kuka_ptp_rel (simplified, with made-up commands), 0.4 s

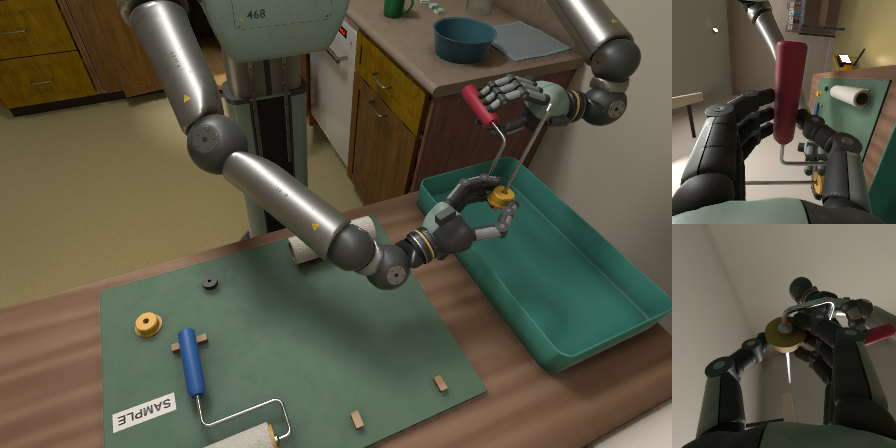R joints 54 -3 -65 40 -31 58 -58, 590 245 195, -11 96 27, -99 -11 1, 33, tips 0 -24 145, 23 19 146, 0 27 147, -23 19 146. L joints 86 72 -104 86 -53 91 20, 447 294 276, -24 -97 1, 0 -1 -100, 21, tips 0 22 144, 23 -17 146, 0 -17 146, -23 -17 146. Torso joints 783. Base. Camera 949 -224 677, -62 27 -74, 37 93 3

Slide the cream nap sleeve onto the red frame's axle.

R: PTP_REL {A1 -1.49, A2 7.41, A3 1.36, A4 8.42, A5 -2.82, A6 -2.50, A7 0.21}
R: GRIP(38.1)
R: SET_thumb({thumb_x 0.0, thumb_y -4.4, thumb_z 0.1})
R: SET_index({index_x 0.0, index_y 4.9, index_z 0.1})
R: SET_middle({middle_x 0.0, middle_y 1.8, middle_z 0.2})
R: SET_ring({ring_x 0.0, ring_y 3.9, ring_z 0.1})
L: PTP_REL {A1 -0.18, A2 0.04, A3 0.32, A4 0.12, A5 -0.08, A6 -0.15, A7 0.06}
L: GRIP(6.2)
